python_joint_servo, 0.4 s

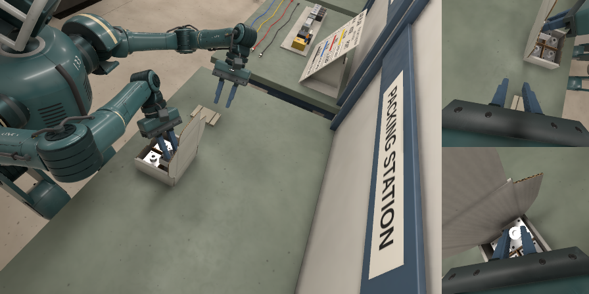R joints 110 0 -99 104 -99 98 128, 415 32 105, 51 -25 -82, -45 -89 -1, 22. L joints 76 52 -47 88 -75 104 -50, 486 252 164, 1 -49 -87, -100 -1 0, 30. Torso joints 255. Base. Camera 630 -414 747, -11 64 -76, 92 35 16
right.servo_j([1.928, 0.000, -1.721, 1.807, -1.733, 1.717, 2.235])
right.gripper.move(0.022)
left.servo_j([1.321, 0.908, -0.816, 1.537, -1.317, 1.812, -0.865])
left.gripper.move(0.030)
torso.move(0.255)
base.move(0.000, 0.000, 0.000)

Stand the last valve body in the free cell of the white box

right.servo_j([1.906, -0.004, -1.742, 1.813, -1.756, 1.705, 2.250])
right.gripper.move(0.000)
